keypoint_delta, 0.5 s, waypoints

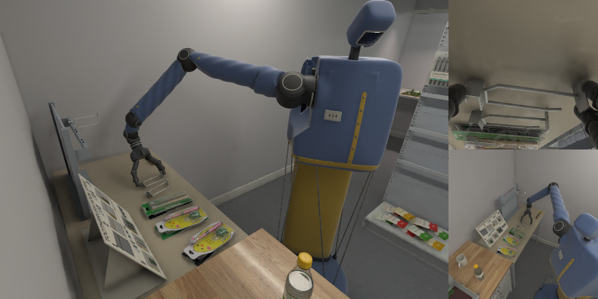R -395 731 1171, 42 82 -38, 69 -3 72, 136, tips 0 -80 178, 15 80 179, -15 76 179. Base. Camera 1582, 1 43 90, 100 -2 0

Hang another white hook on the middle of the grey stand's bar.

R496427502507505516487503495t500529503i500476503m500480502 B500500500
